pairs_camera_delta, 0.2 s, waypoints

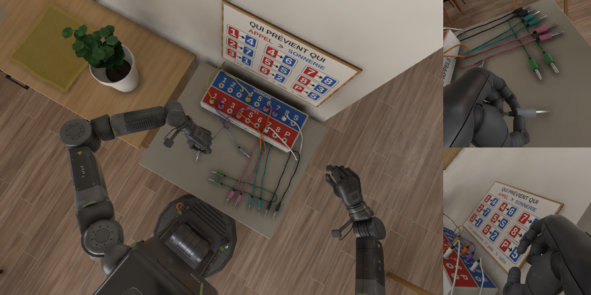R 359 77 852, -35 -62 71, -26 -66 -71, 10, tips 17 29 106, 18 65 108, 6 43 74, -10 41 66, -21 39 60. L -88 15 1016, -10 44 89, -95 -32 5, 2, tips 18 -34 107, 18 -56 110, 6 -46 63, -10 -43 56, -22 -41 51. Base. Camera 1050, 0 -15 -99

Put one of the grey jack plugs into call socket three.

R: position x=+0 y=+0 z=+0 grip=+1 thumb thumb_x=+0 thumb_y=+0 thumb_z=+0 index index_x=-1 index_y=+0 index_z=+0 middle middle_x=+0 middle_y=+0 middle_z=+0 ring ring_x=+0 ring_y=+0 ring_z=+0 little little_x=-1 little_y=+0 little_z=+0 | L: position x=-3 y=+5 z=+0 rotation rx=-0.6 ry=+0.0 rz=+0.5 grip=-2 thumb thumb_x=+3 thumb_y=-25 thumb_z=-19 index index_x=+7 index_y=+27 index_z=-24 ring ring_x=+0 ring_y=+0 ring_z=+0 little little_x=+0 little_y=+0 little_z=+0 | base forward=+0 left=+0 turn_left=+0.0
